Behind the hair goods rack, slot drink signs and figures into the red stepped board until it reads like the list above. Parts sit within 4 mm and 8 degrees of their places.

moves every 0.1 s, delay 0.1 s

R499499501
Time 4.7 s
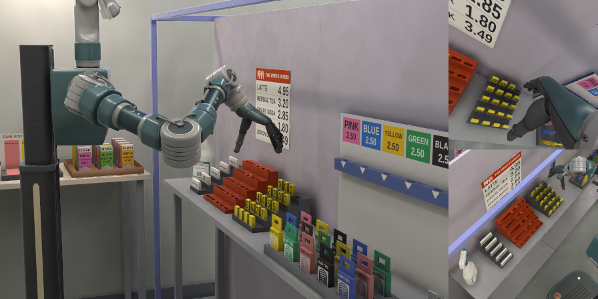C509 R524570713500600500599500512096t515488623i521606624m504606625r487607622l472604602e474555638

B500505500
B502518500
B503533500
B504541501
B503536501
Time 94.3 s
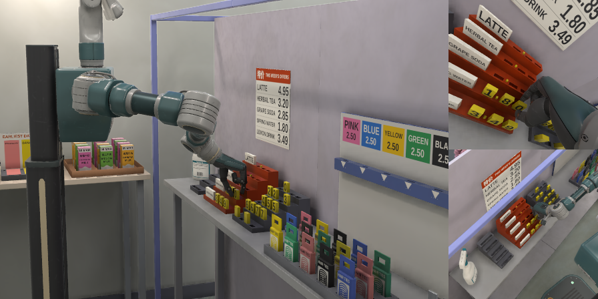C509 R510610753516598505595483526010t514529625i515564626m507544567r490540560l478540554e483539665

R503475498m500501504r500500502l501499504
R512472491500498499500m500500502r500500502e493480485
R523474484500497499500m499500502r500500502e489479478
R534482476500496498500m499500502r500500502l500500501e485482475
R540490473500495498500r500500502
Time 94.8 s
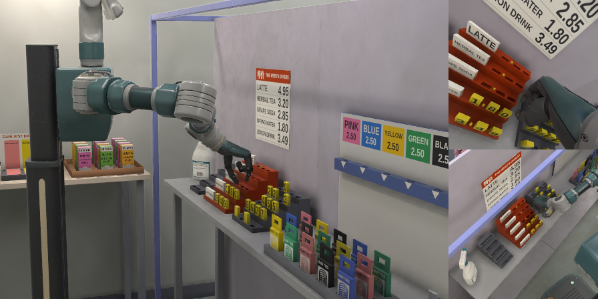C509 R517598748517598506594482529010t515529625i515564625m506544572r490540564l479539559e479530657

R539495473500496498500m500500502
R534498476
R525502483500499499500
R515505490
R506505496
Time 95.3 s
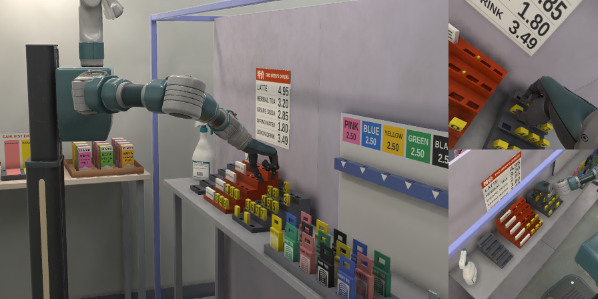C509 R534597736519598507592480533010t515529625i515564625m506544574r490540565l478539559e475529650

R501502499500500500500
hold
hold
R499511501t501504500i500498500
R499522501t500506500i500496500
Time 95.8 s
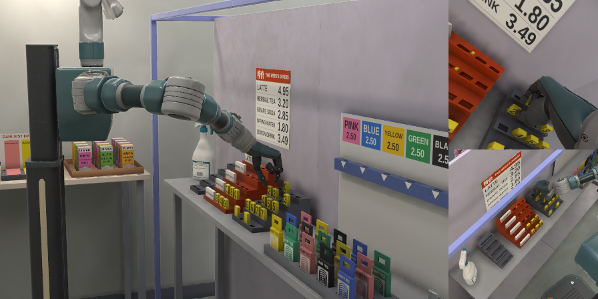C509 R535598735519598507592480533010t515529625i515564625m506544574r490540565l478539559e474529650

R499519501e502508502
Rt500505500i500496500
R499499501t500505500i500496500
Rt500505500i500496500
Rt500501499i500499500
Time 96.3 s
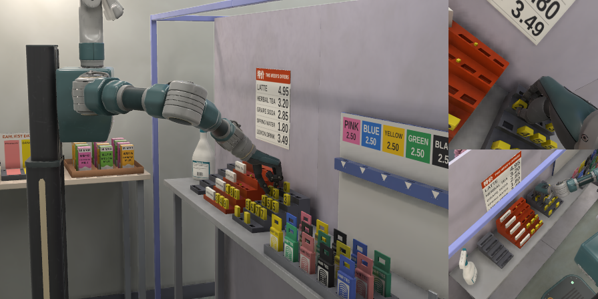C509 R535604735519598507592480533001t515536625i516560625m506544574r490540565l478539559e475532651

R499498501t501505498i501495498m500499499
R499492501t501509496i501491496m500500497r500500497l501500497
R499482502t501511497
R496472507m500500497r500500497
R491468514t501510497i501492498m500500497r500500497l501500497
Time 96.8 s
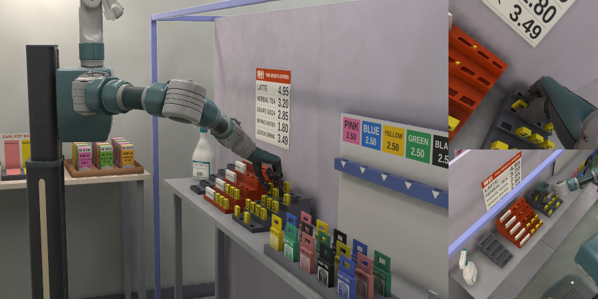C509 R535600736519598507592480533000t515537624i516558625m506544572r490540563l479539557e475529650

R483473527499501501500m500500497e510483515
R476481539499502503500m500500497r500500497
R472491547499502504500m500500497r500501497l500500498
R470498548499503504500e522498540
R470503547498503503500m500500497r500501498l500500498e522500546
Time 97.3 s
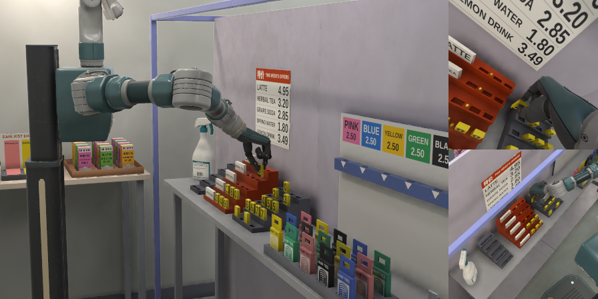C509 R525590752515599506594484531000t515538624i516558625m506544567r490540559l479539554e483524664

R470505546498502502500e519503546
R473512543499501502500m500500497r500501498l500501499e515508544
R477517536e512513538
R485517524e507514527
R491516512m500501498r499501499l500501499e504512514
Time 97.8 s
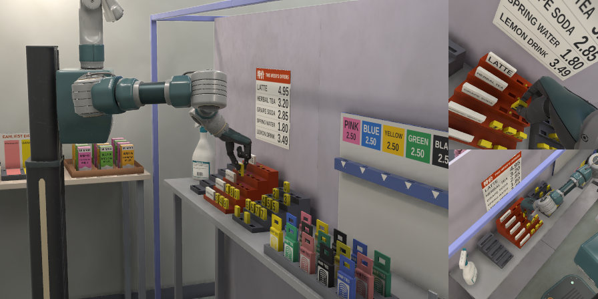C509 R512595772512599503595488529000t515538624i516558625m506544564r490541557l479540552e490527683

R496512503e501509504
hold
hold
hold
R500503500501499498500
